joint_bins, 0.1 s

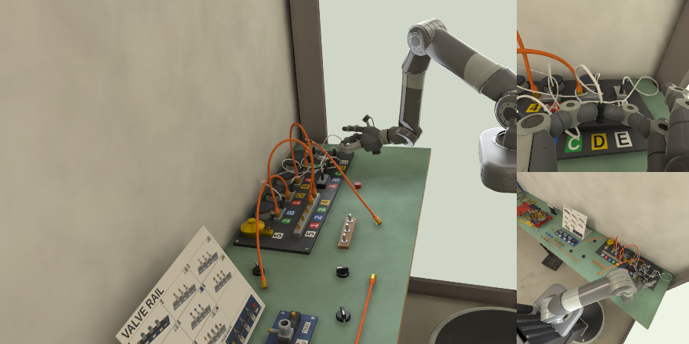R joints 38 60 -4 111 -10 -82 122, 661 -347 119, 95 -15 -26, -16 -99 -1, 6, tips 0 -19 157, 30 96 176, 0 10 160, -30 103 174. Torso joints 878. Base. Camera 277 1547 1019, 33 -83 -46, -94 -31 -12

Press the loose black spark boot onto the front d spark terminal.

130 135 129 116 119 124 133 0 128 128 128 128 128 128 128 128 128 128 128 128 128 128 128 128
